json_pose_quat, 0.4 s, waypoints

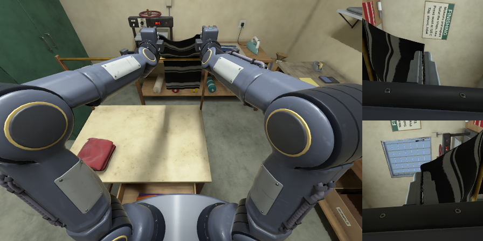R 675 -91 1398, 100 7 1, 1 0 -100, 2. L 675 104 1395, 100 -7 1, -1 0 100, 2. Base. Head 0 50. Camera 50 0 1600, 64 0 -77, 0 -100 0
{"right": {"position": [0.675, -0.091, 1.398], "rotation": [0.520, -0.515, 0.478, -0.485], "gripper": 0.002}, "left": {"position": [0.675, 0.104, 1.395], "rotation": [0.520, 0.515, 0.480, 0.484], "gripper": 0.002}, "base": [0.000, 0.000, 0.000], "head": [0.000, 0.872]}

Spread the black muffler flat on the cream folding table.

{"right": {"position": [0.660, -0.090, 1.461], "rotation": [0.517, -0.518, 0.481, -0.482], "gripper": 0.000}, "left": {"position": [0.662, 0.104, 1.456], "rotation": [0.515, 0.515, 0.485, 0.484], "gripper": 0.000}, "head": [0.002, 0.871]}
